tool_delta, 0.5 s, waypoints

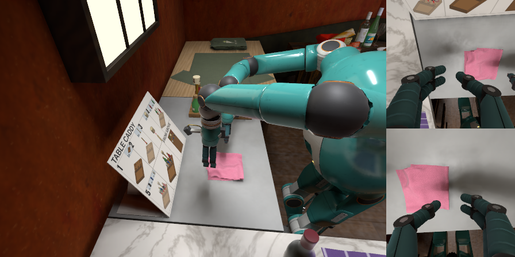R 116 606 731, 1 100 0, 12 0 99, 36, tips 0 -27 145, 12 26 147, -12 26 147. L 39 533 523, 1 100 0, 21 0 98, 18, tips 0 18 146, 12 -17 146, -12 -17 146. Base. Camera 711, -2 61 79, 100 4 0

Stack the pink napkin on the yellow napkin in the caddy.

R500469500501500497499t500500501i500500500m500500500 L500500500500500500501t500501500i500500500m500500500
